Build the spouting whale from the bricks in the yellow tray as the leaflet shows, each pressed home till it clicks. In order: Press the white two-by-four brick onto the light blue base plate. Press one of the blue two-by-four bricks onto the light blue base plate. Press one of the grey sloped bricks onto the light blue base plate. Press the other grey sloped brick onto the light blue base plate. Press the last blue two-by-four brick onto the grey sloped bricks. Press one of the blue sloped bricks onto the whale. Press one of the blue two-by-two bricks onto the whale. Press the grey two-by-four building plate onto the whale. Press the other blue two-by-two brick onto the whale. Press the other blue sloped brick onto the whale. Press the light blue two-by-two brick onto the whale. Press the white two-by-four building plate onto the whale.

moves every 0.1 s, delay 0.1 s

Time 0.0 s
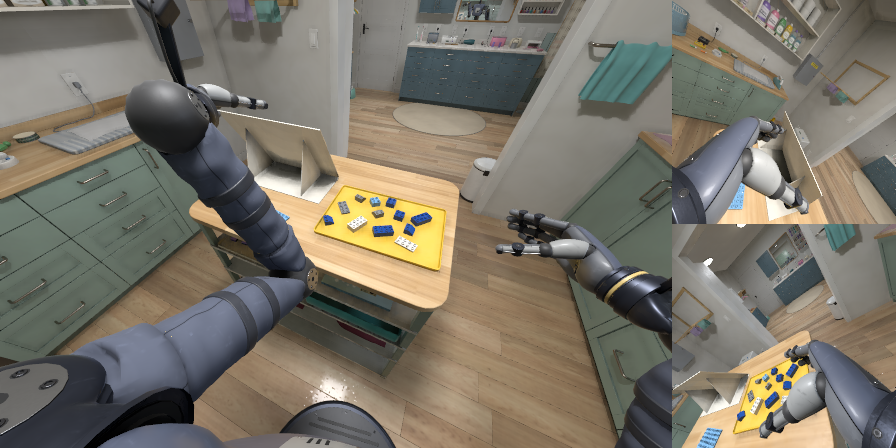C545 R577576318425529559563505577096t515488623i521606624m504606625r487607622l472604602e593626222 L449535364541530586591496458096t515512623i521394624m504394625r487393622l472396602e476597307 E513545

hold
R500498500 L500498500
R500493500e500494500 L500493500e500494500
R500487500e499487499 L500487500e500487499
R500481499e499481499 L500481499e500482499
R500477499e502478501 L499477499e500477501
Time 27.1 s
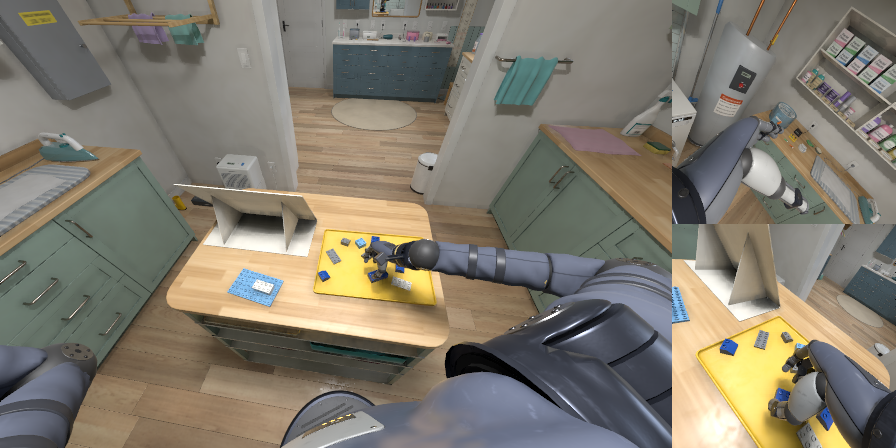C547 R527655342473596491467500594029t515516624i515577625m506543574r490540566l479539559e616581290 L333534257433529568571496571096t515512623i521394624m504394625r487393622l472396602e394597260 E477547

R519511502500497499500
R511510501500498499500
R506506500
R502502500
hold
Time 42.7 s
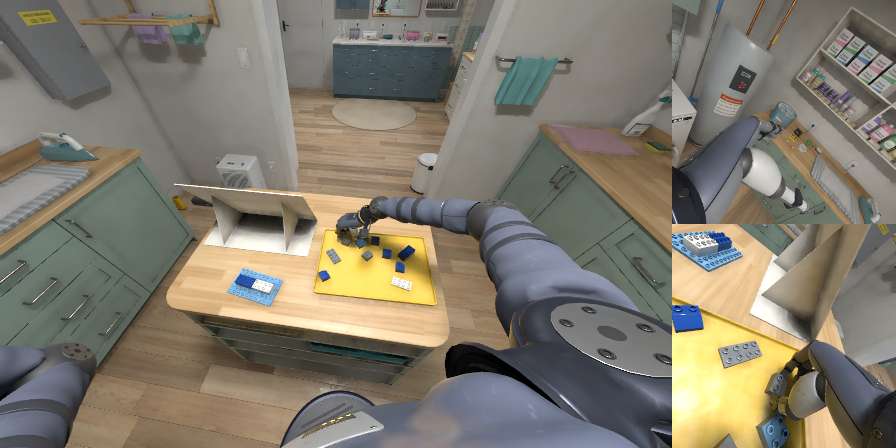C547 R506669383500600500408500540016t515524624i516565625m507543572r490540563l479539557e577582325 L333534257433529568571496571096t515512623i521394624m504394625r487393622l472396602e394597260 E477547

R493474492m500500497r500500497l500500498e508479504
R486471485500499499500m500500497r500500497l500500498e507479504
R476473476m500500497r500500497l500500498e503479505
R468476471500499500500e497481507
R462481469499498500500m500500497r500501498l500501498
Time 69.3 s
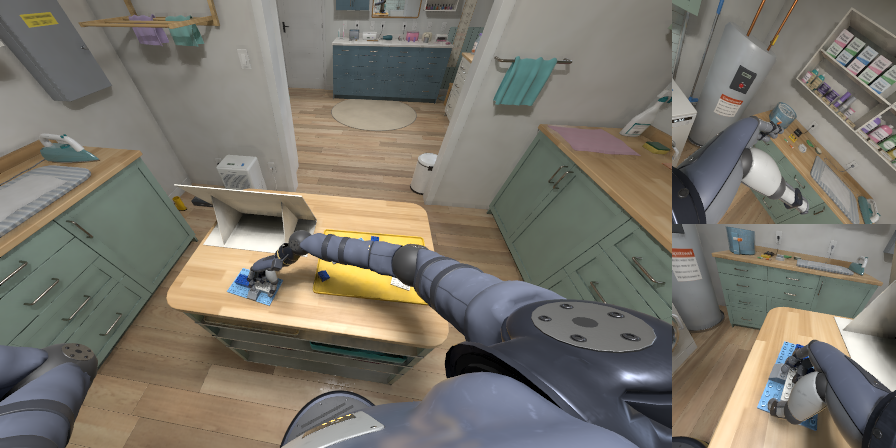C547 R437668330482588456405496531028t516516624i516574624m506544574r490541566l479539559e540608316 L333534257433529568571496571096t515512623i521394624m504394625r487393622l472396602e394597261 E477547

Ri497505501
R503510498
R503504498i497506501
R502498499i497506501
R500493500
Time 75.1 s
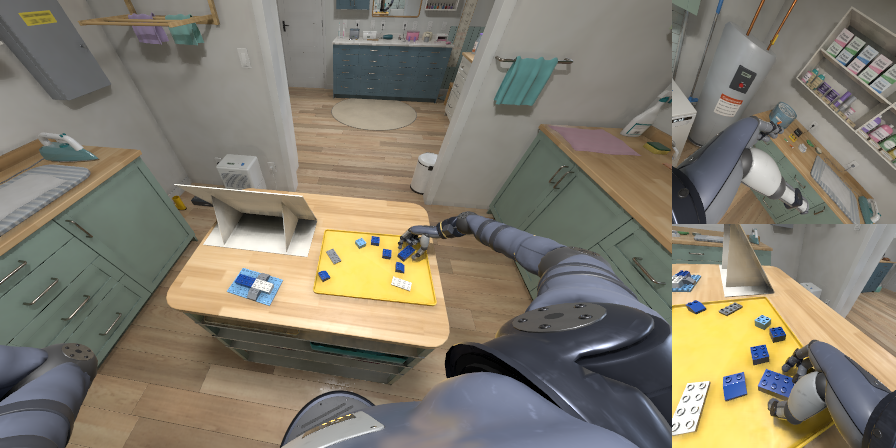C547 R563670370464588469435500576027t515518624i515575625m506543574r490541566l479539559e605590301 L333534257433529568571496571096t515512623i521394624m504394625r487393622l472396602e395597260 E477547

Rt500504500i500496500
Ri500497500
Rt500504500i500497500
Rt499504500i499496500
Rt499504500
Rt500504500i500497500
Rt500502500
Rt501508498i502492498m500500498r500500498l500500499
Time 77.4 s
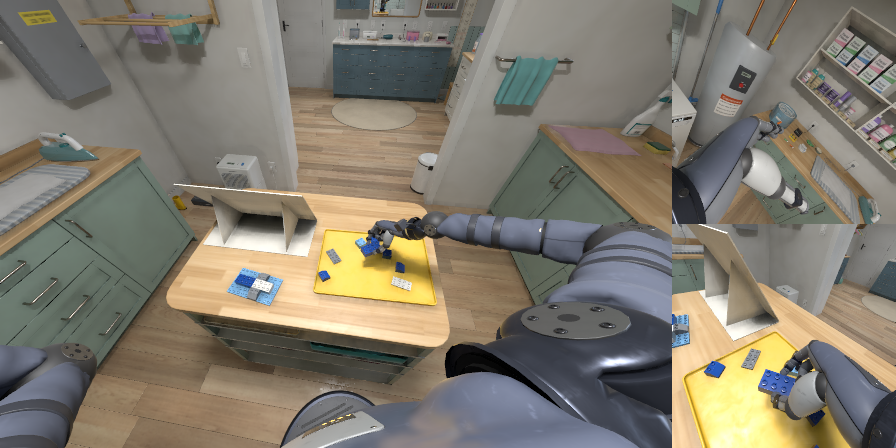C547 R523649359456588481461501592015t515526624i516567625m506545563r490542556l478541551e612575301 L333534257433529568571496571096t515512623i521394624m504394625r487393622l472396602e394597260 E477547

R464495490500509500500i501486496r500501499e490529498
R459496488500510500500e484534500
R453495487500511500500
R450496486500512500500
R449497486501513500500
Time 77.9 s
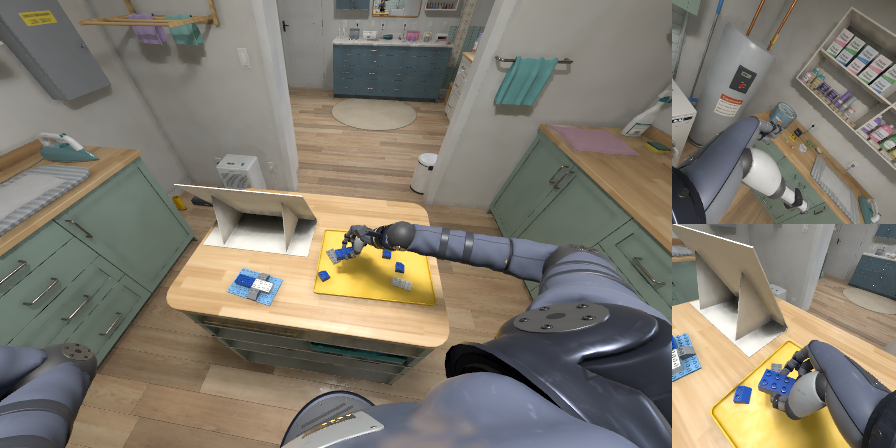C547 R500647352453588489479501598015t516526624i515567625m506545563r490543556l478542551e601594301 L333534257433529568571496571096t515512623i521394624m504394625r487393622l472396602e394597260 E477547

R449498486501513500500
R449498486500512500500e449540504
R448500485500512500500e444535503
R448502485500512500500e440532500
R449503484500512499500e438528496
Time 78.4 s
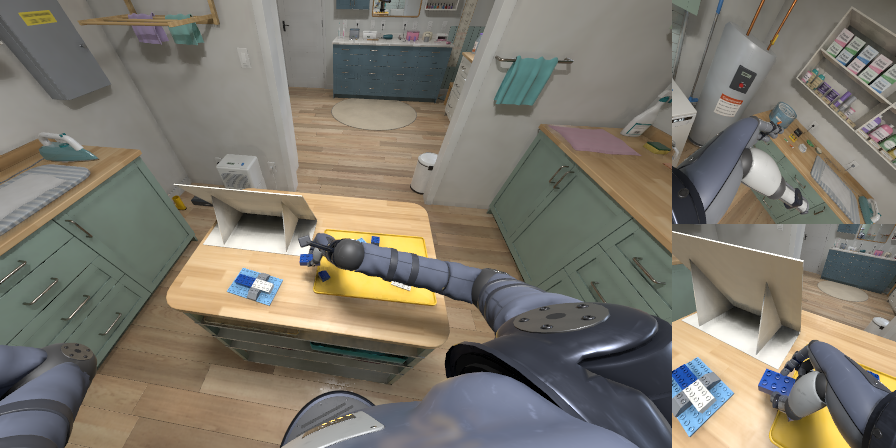C547 R472647345452587501503501600015t516526624i515567625m506545563r490543556l478542551e573615302 L333534257433529568571496571096t515512623i521394624m504394625r487393622l472396602e394597260 E477547

R449505484500512499500e437522493
R449507485500511500500e438517490
R451510486500511500500e441511490
R456513487500510500500e448504493
R463515489501509500500e456501492
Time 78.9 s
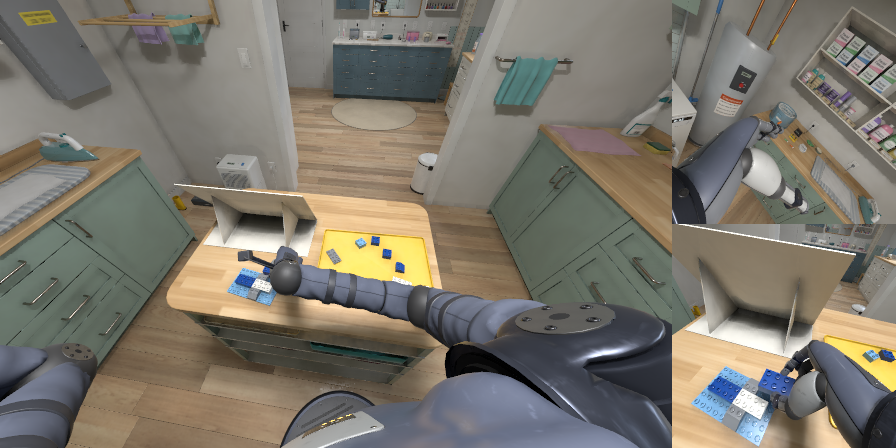C547 R445651337453588511523501597015t516526624i515567625m506545563r490543556l478542551e541623298 L333534257433529568570496571096t515512623i521394624m504394625r487393622l472396602e395597260 E477547

R474519492501506500500e469502490
R484521495500504500500e481502491
R494519497
R499514499
R501508500
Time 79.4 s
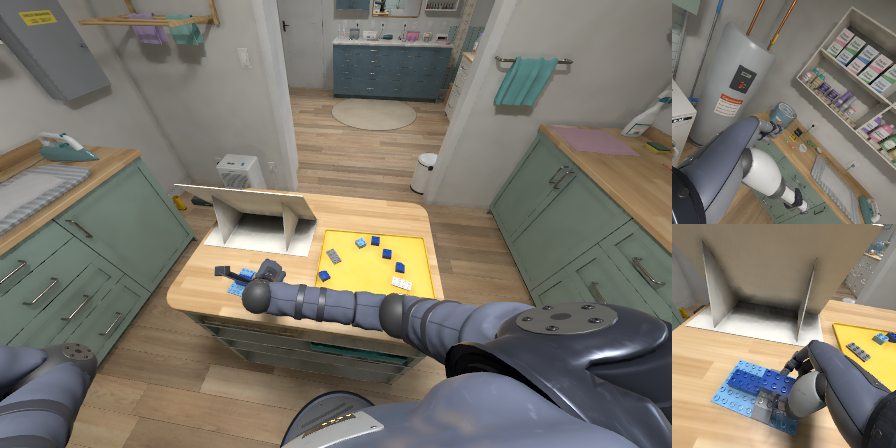C547 R437661335454588514530500595015t516526624i515567625m506545563r490543556l478542551e532624294 L333534257433529568571496571096t515512623i521394624m504394625r487393622l472396602e395597260 E477547

hold
hold
hold
R500503500500499500500
R499505501500498500500
R500505501
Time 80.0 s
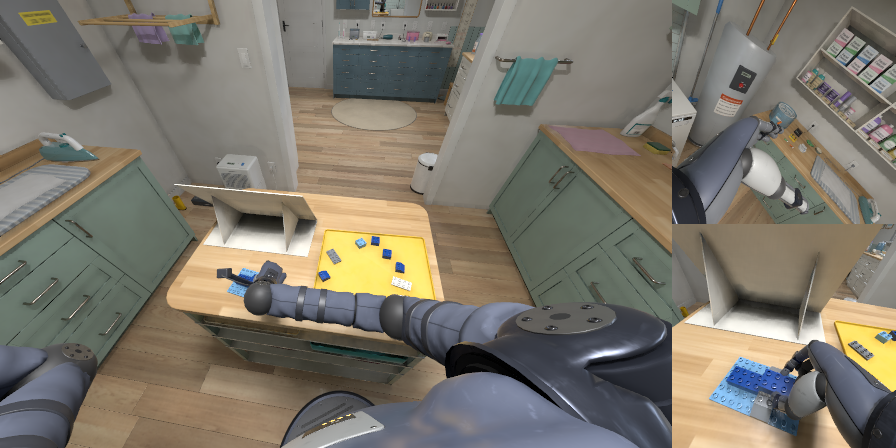C547 R437663335454588513529500596015t516526624i515567625m506545563r490543556l478542551e532624293 L333534257433529568571496571096t515512623i521394624m504394625r487393622l472396602e395597260 E477547

R500503500t500514496
R500503499
R500503499
R500503500
R500504500
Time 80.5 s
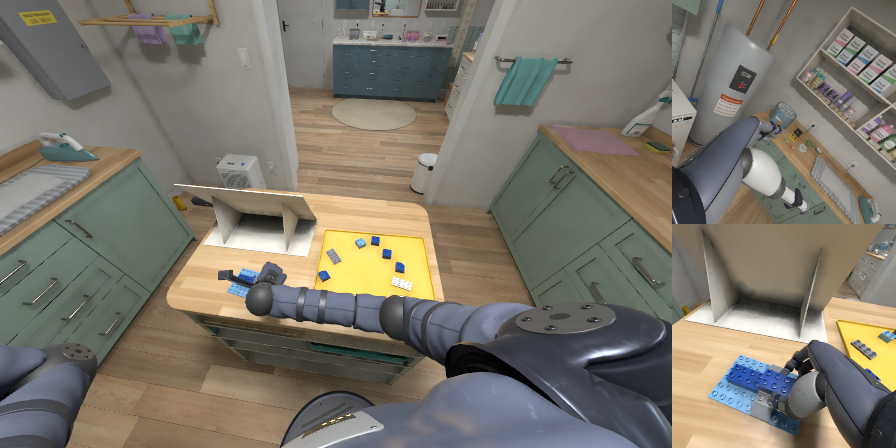C547 R437664335454588513528500596015t515526624i515567625m506545563r490543556l478542551e532624293 L333534257433529568571496571096t515512623i521394624m504394625r487393622l472396602e395597260 E477547

R500505500
R500506500
R501506500
hold
R500506500
hold
Rt500518495i503483495
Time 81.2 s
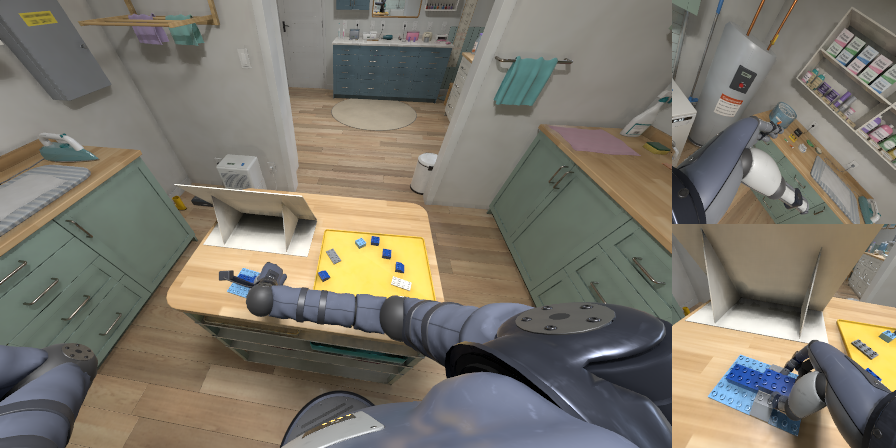C547 R437665335453587514528500596015t516526624i515567625m506545563r490543556l478542551e532624293 L333534257433529568571496571096t515512623i521394624m504394625r487393622l472396602e394597260 E477547

Rt501525492i504475492
R500507499t501526491i504474491
R500508499t501527491
R501510499
R501513499
R501517499
R501520499
R501520498
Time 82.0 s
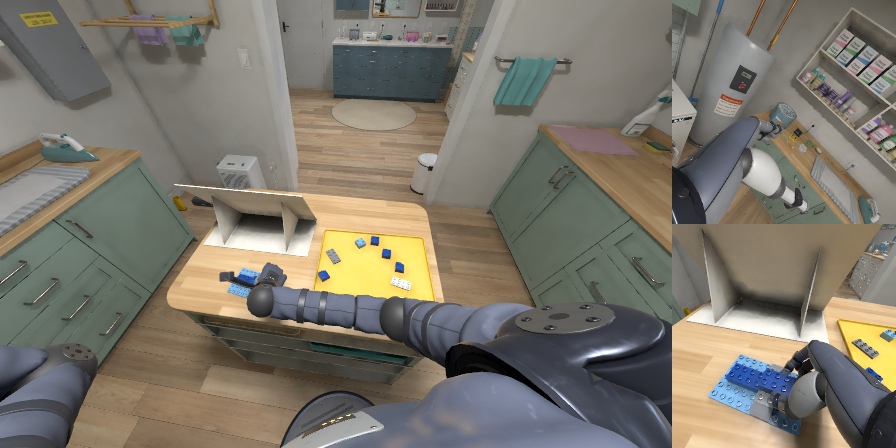C547 R436666335453587514528499596014t517527623i515567625m506545563r490543556l478542551e532625293 L333534257433529568571496571096t515512623i521394624m504394625r487393622l472396602e394597261 E477547

R501520499
R501518499
hold
hold
R501514499t500513497i502486497
R500509500t500499500i500499500
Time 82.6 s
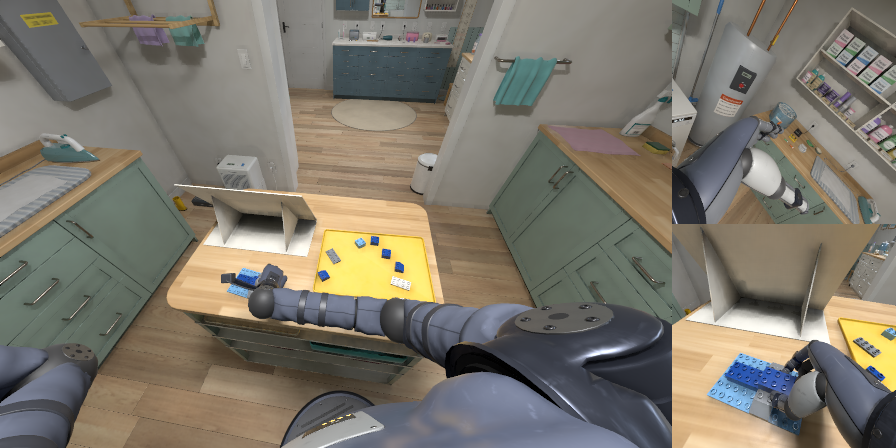C547 R436667336452587515528499596014t517527623i515567625m506545563r490543556l478542551e532625293 L333534257433529568571496571096t515512623i521394624m504394625r487393622l472396602e394597261 E477547

R500505500t500498500i500501500e499499503
R500502500t500498500i500503500
R500501500t500497500i500504500
R500499500t499493500i500508500m500499503r500499502l500499501
R500492500t498492501i500510501m500499506r500497503l501498505
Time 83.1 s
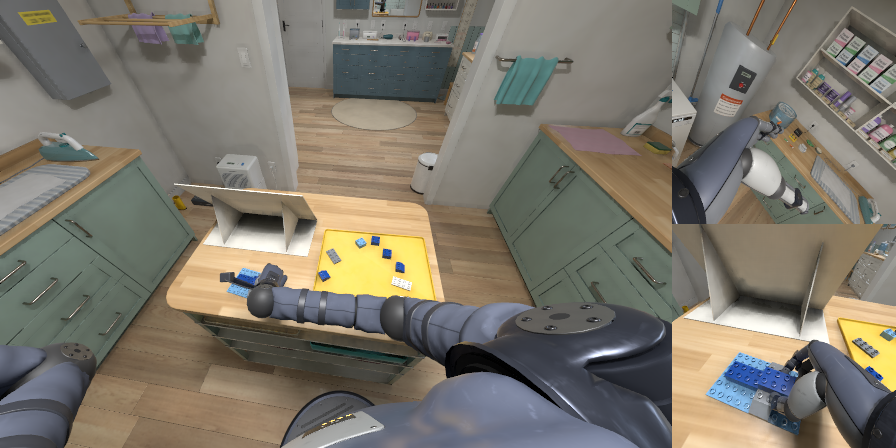C547 R437666335454588514528500596019t518524624i515570624m506545563r490543556l478542551e532624293 L333534257433529568571496571096t515512623i521394624m504394625r487393622l472396602e394597260 E477547

R500484501500499500500i500508501m500498508r500498506l500499504
R506479502500495499500i500502501m500499507r500499504l501498504
R513478503499491499500m500500505r500500503l500499505
R519481505499487498500t499500500r500500502
R522486506500484498500m500500502r500500502l500501503e534490520
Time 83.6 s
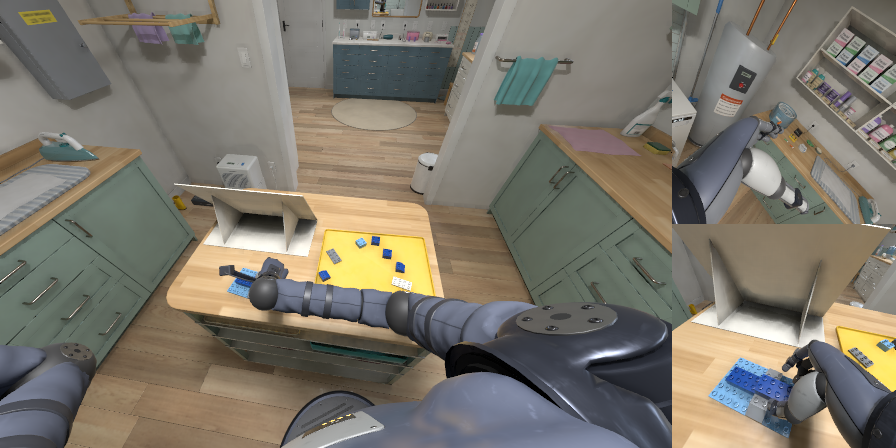C547 R441657335454588508519501598030t516516625i515578626m506543573r490540562l478539557e540623298 L333534257433529568571496571096t515512623i521394624m504394625r487393622l472396602e395597260 E477547

R523489505500482497500r500500502l501500501
R523491505500481497500r500500502l501500501
R523493506500481497500r500500502
R523494506500482497500r500500502
R524495505500482498500
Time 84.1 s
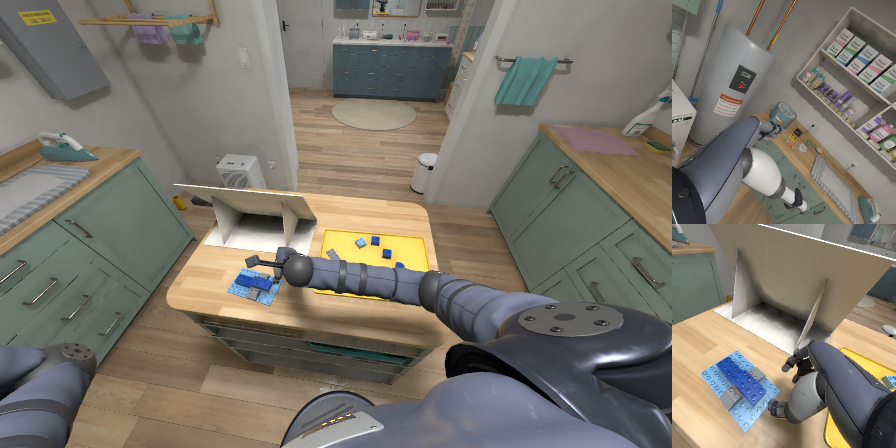C547 R453652338459591494485500599029t515516625i515577626m506543574r490540565l479539560e559615307 L333534257433529568571496571096t515512623i521394624m504394625r487393622l472396602e395597260 E477547

R524496505500481498500
R524496505501481497500
R523496505501482497500e528474513
R523497505501482498500
R523498506501482498500
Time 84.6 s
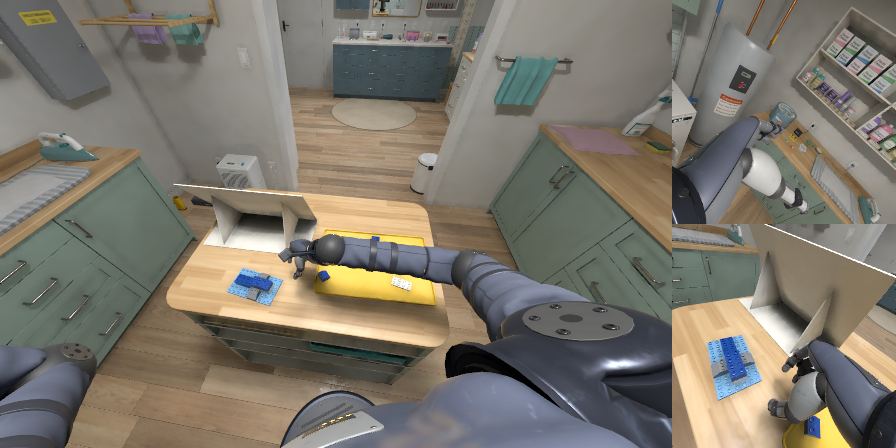C547 R466650340468593483453500588029t515516625i515577626m506543574r490540566l479539560e575603314 L333534257433529568571496571096t515512623i521394624m504394625r487393622l472396602e395597260 E477547

R523498505501482498500
R523498505501482498500
R523499504502481498500
R523499505502481498500
R523499505502482498500
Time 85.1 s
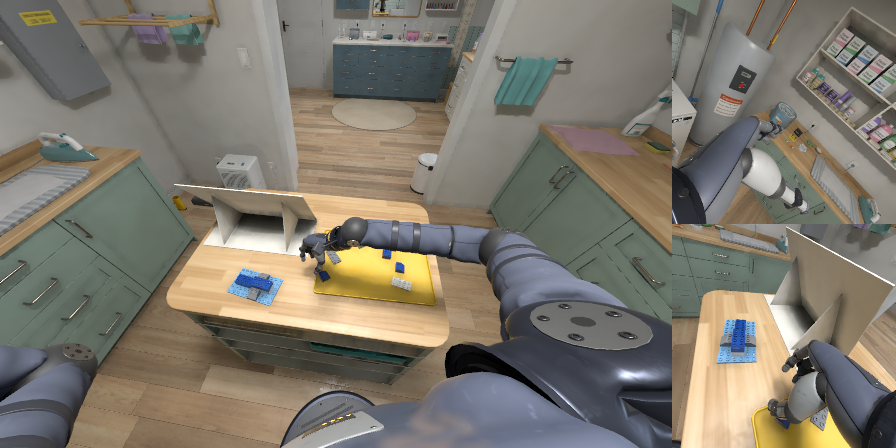C547 R479649343479595476425500567029t515516625i515577626m506543574r490540566l479539560e585591317 L333534257433529568571496571096t515512623i521394624m504394625r487393622l472396602e395597260 E477547

R523499504502482498500
R523499504502481499500
R523499504502481499500
R523500504503482499500
R523500504503482499500
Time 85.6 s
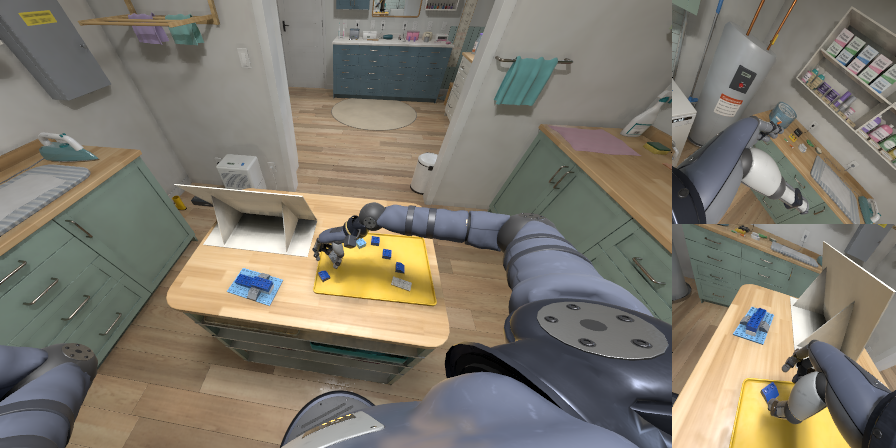C547 R492649345490596475407500538029t515516625i515577626m506543574r490540566l479539560e591584317 L333534257433529568571496571096t515512623i521394624m504394625r487393622l472396602e395597260 E477547

R523500503503481499500
R523501503503481499500
R523501504502481499500
R523501504502481500500
R523501504503482500500
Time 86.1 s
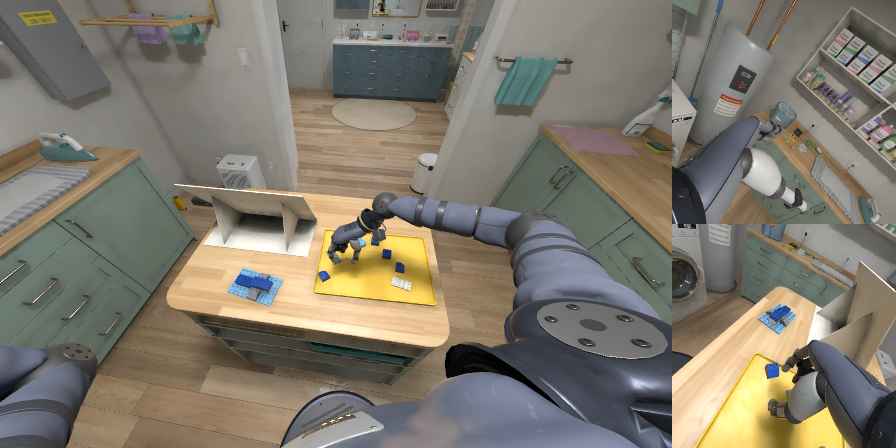C547 R505649347499598478400500504029t515516625i515577626m506543574r490540566l479539560e593583316 L333534257433529568571496571096t515512623i521394624m504394625r487393622l472396602e395597260 E477547

R523501504503482500500
R524501504503481500500
R524502503503481500500
R523502504503482500500
R523502504503482501500e500494503
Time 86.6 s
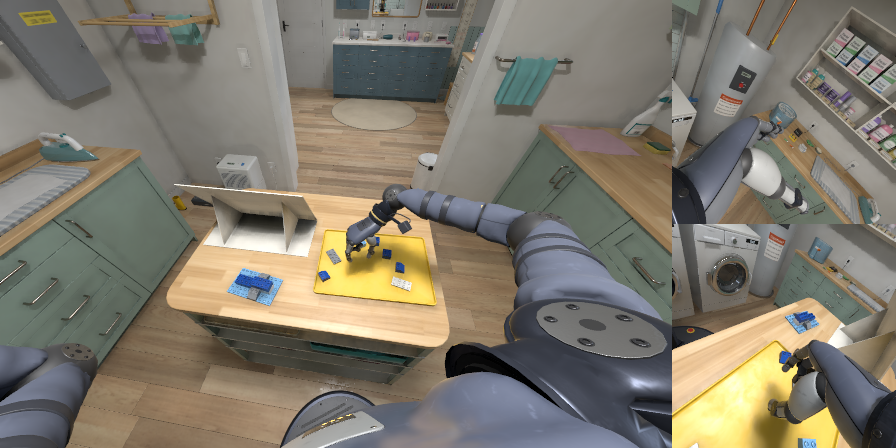C547 R518650350505599485405500470029t515516625i515577626m506543574r490540566l479539560e593583316 L333534257433529568571496571096t515512623i521394624m504394625r487393622l472396602e395597260 E477547

R523502504502482501500e499495503
R524502504502482501500
R524502503502482501500
R524503503502481501500
R524503504502481501500
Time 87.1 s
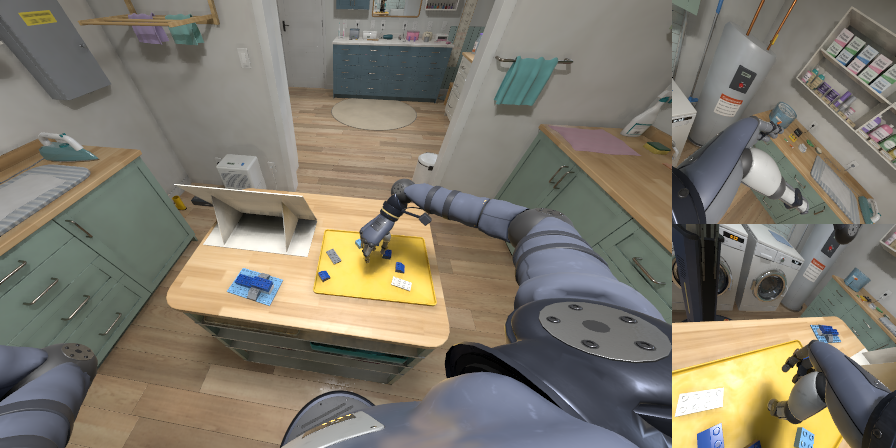C547 R531651352506599491420500440029t515516625i515577626m506543574r490540566l479539560e593581317 L333534257433529568571496571096t515512623i521394624m504394625r487393622l472396602e395597260 E477547

R523503504502482502500
R524504504502482502500
R524504503502482502500
R524504503502482502500
R524505504502482502500
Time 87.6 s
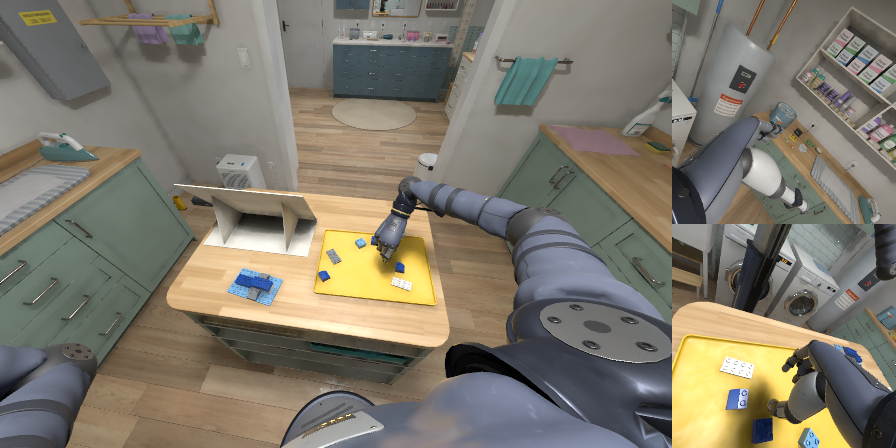C547 R544653354504600497446499416029t515516625i515577626m506543574r490540566l479539560e593581317 L333534257433529568571496571096t515512623i521394624m504394625r487393622l472396602e395597260 E477547

R522506504501483502500
R520506503501485501500
R517506503501487501500
R514506502501489501500
R511507501500492501500
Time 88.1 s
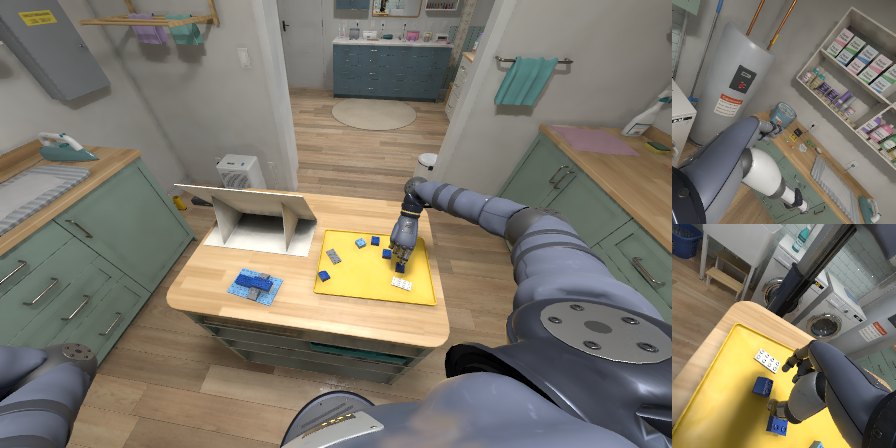C547 R555656356501600500472500404029t515516625i515577626m506543574r490540566l479539560e592581318 L333534257433529568571496571096t515512623i521394624m504394625r487393622l472396602e395597260 E477547

R508508501500494500500
hold
R500501500500499500500
hold
R500500500
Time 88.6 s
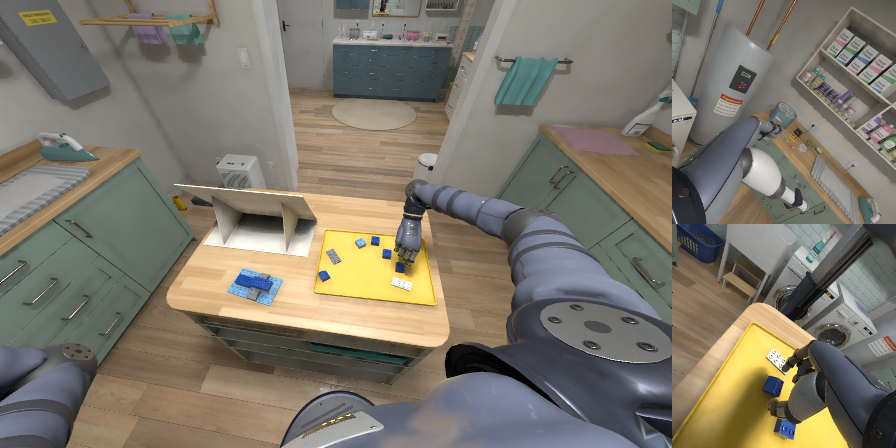C547 R558659357500600500479500402029t515516625i515577626m506543574r490540566l479539560e591582318 L333534257433529568571496571096t515512623i521394624m504394625r487393622l472396602e395597260 E477547

hold
R499501499
R495506497
R490511494
R490515494e495504501
R492516495
R496515497
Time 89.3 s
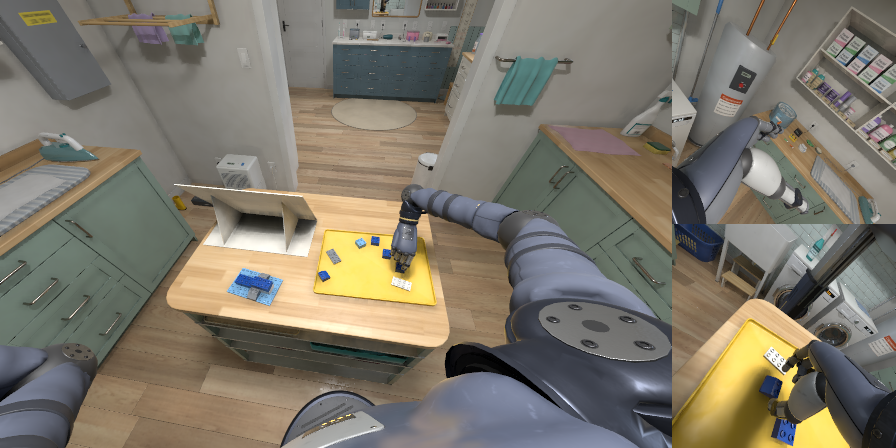C547 R554664355500600500479500402029t515516625i515577626m506543574r490540566l479539560e589584318 L333534257433529568571496571096t515512623i521394624m504394625r487393622l472396602e395597260 E477547

R499514498
R501511500
R500508500
R500504500
hold
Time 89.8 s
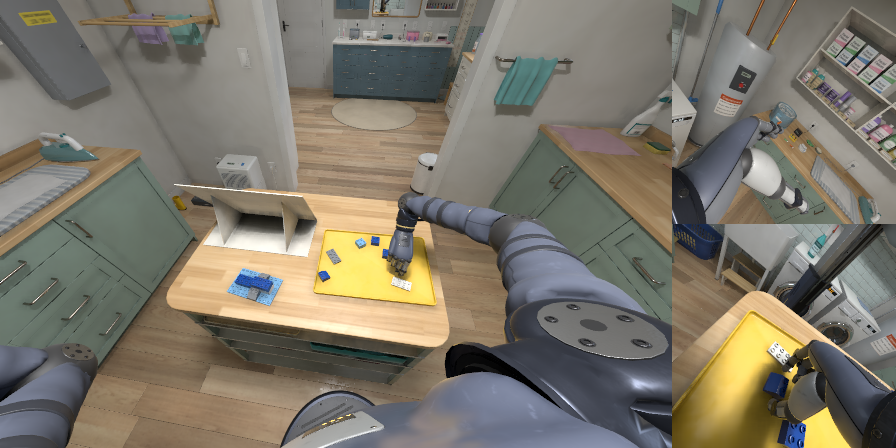C547 R553670354500600500479500402029t515516625i515577626m506543574r490540566l479539560e587587318 L333534257433529568571496571096t515512623i521394624m504394625r487393622l472396602e395597260 E477547

hold
Rt500504500i500495500
Rt500505500i500494500
Rt500505500i500494500
Rt500505500i500494500
Rt500504500i500494500
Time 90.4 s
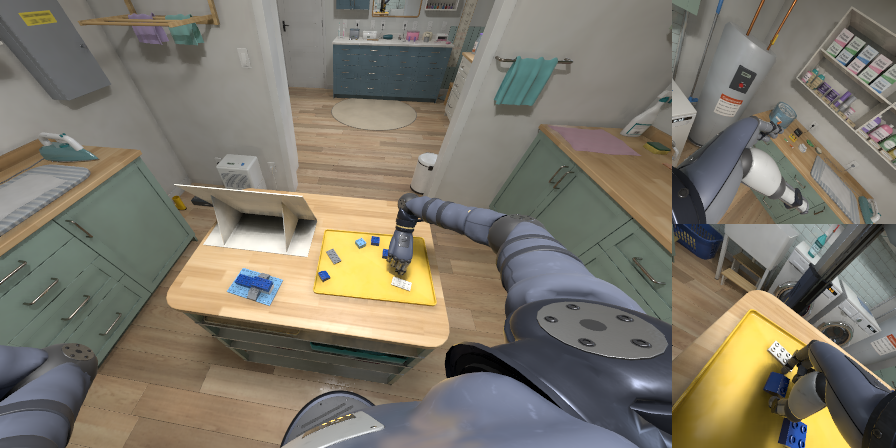C547 R553670354500600500479500402022t515521625i515572626m506543574r490540566l479539560e587587318 L333534257433529568571496571096t515512623i521394624m504394625r487393622l472396602e395597260 E477547

Rt500504500i500493500
Rt500505500i500493500
Rt500503499i500496499
Rt500509498i501491497m500500498r500501498l500501498
Rt501515496i502485495m500500497r500500497l501500497
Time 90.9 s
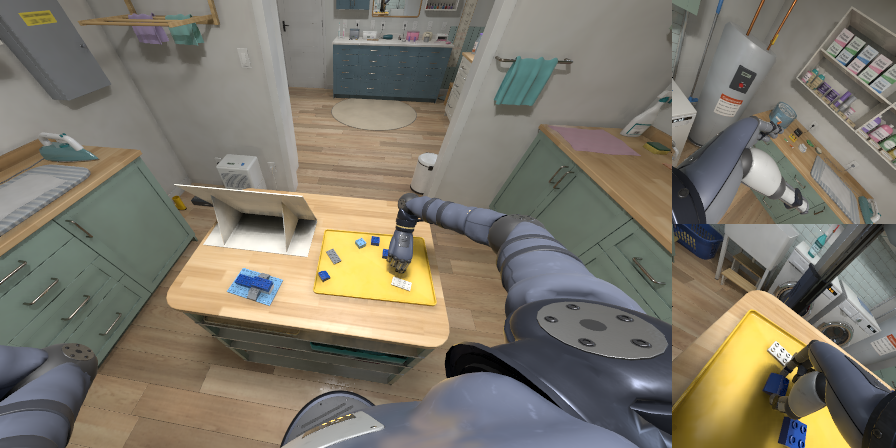C547 R553670354500600500479500402017t515523625i515566626m506543574r490540565l479539560e587587318 L333534257433529568571496571096t515512623i521394624m504394625r487393622l472396602e395597260 E477547

R500499500t501517496i502484495
R499491500t501517495m500500497r500500497l501500497
R498482500500502500500t501517496m500500497r500500497
R492478499500507500500i503484495m500500497l500500497
R484478498500511500500m500500497r500500497l500500498
